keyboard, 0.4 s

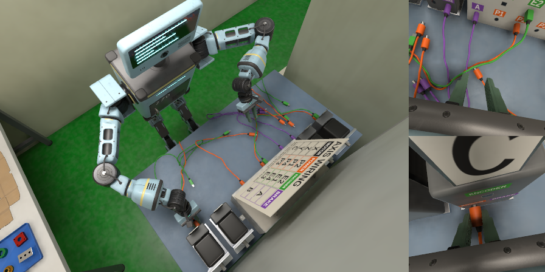R -117 1154 90, 32 87 -38, -77 0 -64, 19. L 188 1054 606, 32 86 -39, -76 -1 -65, 31. Base. Camera 1198, -6 90 43, 100 7 0

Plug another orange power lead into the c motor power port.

R> d3 s3 k1 x19
